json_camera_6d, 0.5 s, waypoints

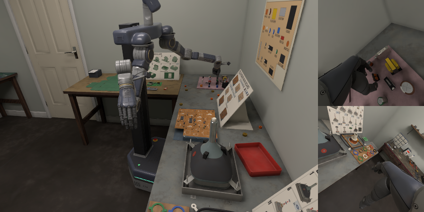R -114 59 847, 6 89 46, 15 45 -88, 96, tips 15 -12 123, 21 106 124, 4 106 125, -13 107 122, -28 104 102. L 597 -292 1929, 5 88 46, -26 46 -85, 23, tips 15 -20 124, 15 -73 126, 6 -44 74, -10 -40 66, -21 -39 59. Base. Camera 1443, -6 -89 -46
{"right": {"position": [-0.114, 0.059, 0.847], "rotation": [0.987, -0.121, 0.102, 0.146, 0.448, -0.882], "gripper": 0.096, "thumb": [0.015, -0.012, 0.123], "index": [0.021, 0.106, 0.124], "middle": [0.004, 0.106, 0.125], "ring": [-0.013, 0.107, 0.122], "little": [-0.028, 0.104, 0.102]}, "left": {"position": [0.597, -0.292, 1.929], "rotation": [0.964, 0.075, -0.254, -0.260, 0.461, -0.849], "gripper": 0.023, "thumb": [0.015, -0.020, 0.124], "index": [0.015, -0.073, 0.126], "middle": [0.006, -0.044, 0.074], "ring": [-0.010, -0.040, 0.066], "little": [-0.021, -0.039, 0.059]}, "base": [0.000, 0.000, 0.000]}

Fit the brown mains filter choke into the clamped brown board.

{"right": {"position": [-0.113, 0.058, 0.847], "rotation": [0.987, -0.121, 0.102, 0.146, 0.448, -0.882], "gripper": 0.096, "thumb": [0.015, -0.012, 0.123], "index": [0.021, 0.106, 0.124], "middle": [0.004, 0.106, 0.125], "ring": [-0.013, 0.107, 0.122], "little": [-0.028, 0.104, 0.102]}, "left": {"position": [0.598, -0.284, 1.933], "rotation": [0.962, 0.076, -0.263, -0.268, 0.453, -0.850], "gripper": 0.021, "thumb": [0.015, -0.023, 0.124], "index": [0.015, -0.070, 0.125], "middle": [0.006, -0.044, 0.075], "ring": [-0.010, -0.040, 0.066], "little": [-0.021, -0.039, 0.059]}, "base": [0.000, 0.000, -0.001]}
